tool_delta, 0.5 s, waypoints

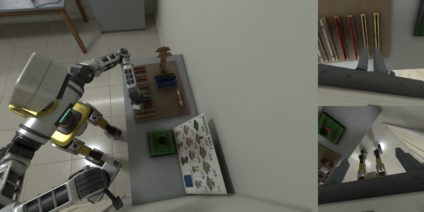R -156 674 -18, 0 100 0, -50 0 -86, 110. L -76 1022 422, 15 99 -2, -11 -1 -99, 13. Base. Camera 1123, 4 92 40, 100 -4 0

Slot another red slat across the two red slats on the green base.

R500500500 L470457531505500467500 B500500500
